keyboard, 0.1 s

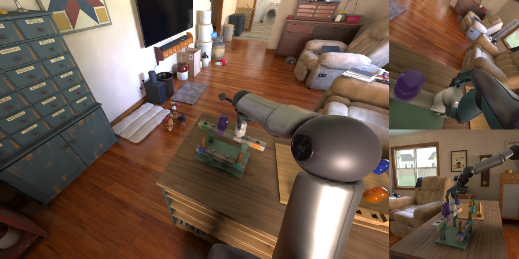R 237 511 574, -1 100 2, 64 -1 77, 40, tips 13 20 124, 26 74 126, 6 77 126, -10 43 56, -22 42 51. Base. Camera 735, 0 69 72, 100 0 0

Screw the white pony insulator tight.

> z4 thumb 0 -2 0 index 0 2 0 middle 0 2 0
